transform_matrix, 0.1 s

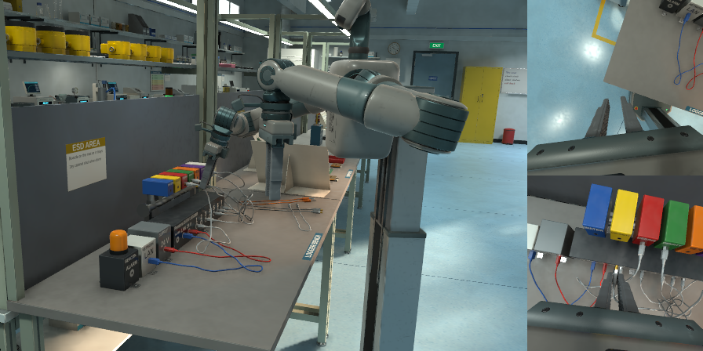R 549 -149 1010, 29 -8 -95, -25 -97 0, 13. L 334 498 1148, 0 0 -100, 20 -98 0, 27. Base. Camera 392 1532 1405, -3 -98 -21, -100 3 4
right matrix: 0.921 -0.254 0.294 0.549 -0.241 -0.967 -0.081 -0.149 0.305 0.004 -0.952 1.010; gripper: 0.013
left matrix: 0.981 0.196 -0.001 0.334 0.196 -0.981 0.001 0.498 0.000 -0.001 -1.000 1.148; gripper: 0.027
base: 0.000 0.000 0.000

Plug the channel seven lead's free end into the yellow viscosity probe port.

right matrix: 0.909 -0.287 0.301 0.580 -0.274 -0.958 -0.087 -0.154 0.313 -0.003 -0.950 1.006; gripper: 0.000
left matrix: 0.981 0.196 -0.001 0.334 0.196 -0.981 0.002 0.497 -0.001 -0.002 -1.000 1.149
